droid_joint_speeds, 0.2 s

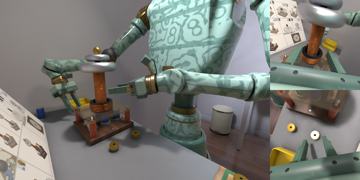R joints 43 21 -16 48 94 -128 -81, 478 -288 837, -28 38 -88, 81 59 0, 41. L joints 6 22 -52 110 20 -16 3, 367 -63 945, 57 -81 -17, -82 -57 -1, 68. Torso joints 406. Base. Camera 589 339 1046, -59 -77 -23, -79 61 -2

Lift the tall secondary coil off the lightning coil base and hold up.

[0.00, 0.00, 0.00, 0.00, 0.00, 0.00, 0.00, 0.62, 0.00, 0.00, 0.00, 0.00, 0.00, 0.00, 0.00, 0.38, 0.000, 0.000, 0.000, 0.00]
